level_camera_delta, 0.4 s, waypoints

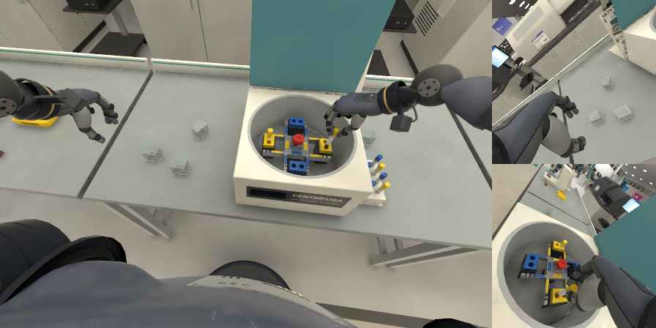R 249 443 380, -3 100 3, -82 -4 58, 7, tips 15 36 124, 24 57 125, 6 58 125, -10 43 56, -22 41 51. L -342 387 341, 0 100 0, -6 0 -100, 44, tips 15 -17 124, 24 -76 126, 7 -76 125, -10 -40 66, -21 -39 59. Base. Camera 666, 0 85 53, 100 0 0

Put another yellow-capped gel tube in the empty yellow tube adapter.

R500510500500500500493t502512496i498494498m500494497r500500500l500500500 L500500500500500500499t500500500i500500500m500501500r500500500l501500500
